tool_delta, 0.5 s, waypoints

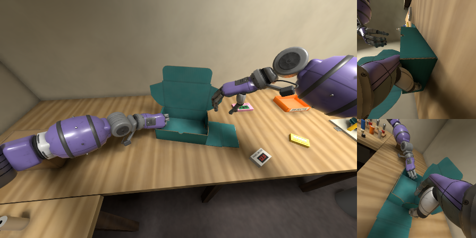R 179 312 353, -8 100 5, -95 -9 29, 42, tips 15 18 124, 20 75 125, 4 75 125, -12 75 122. L -86 443 416, 11 62 78, -99 8 7, 5, tips 14 -36 125, 20 -55 125, 4 -57 126, -12 -59 122. Base. Head 0 46. Camera 474, 0 72 69, 100 0 0

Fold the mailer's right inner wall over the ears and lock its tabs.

R500498499499502501501t500500500i501501500m500500500r500500500 L504503507500496500495t502483494i500507497m500506497r500503499 B500500500 E500500
